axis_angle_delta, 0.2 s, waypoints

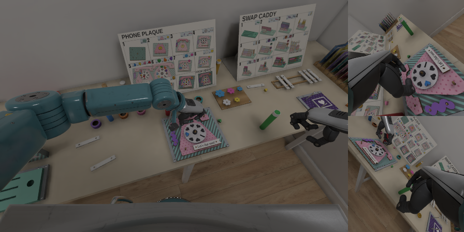R 338 -389 954, 0 0 -100, 87 50 0, 16, tips 17 25 107, 17 68 108, 6 44 74. L 441 -66 859, 0 0 -100, -41 91 -1, 13, tips 17 -27 106, 17 -67 108, 6 -43 74. Base. Head 0 57. Camera 123 2 1388, 54 0 -84, 0 -100 0

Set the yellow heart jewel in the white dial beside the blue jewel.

right position: 0.1 -0.2 -0.2; rotation: 0.85 0.52 0.03 0.2; gripper: 1.6; thumb: 0.0 0.0 0.0; index: 0.0 0.1 0.0; middle: 0.0 0.0 0.0
left position: 0.2 -0.1 -0.1; rotation: 0.10 0.12 -0.99 0.4; gripper: 1.3; thumb: 0.0 0.0 0.0; index: 0.0 0.0 0.0; middle: 0.0 0.0 0.0
base: 1.6 -4.1 0.0
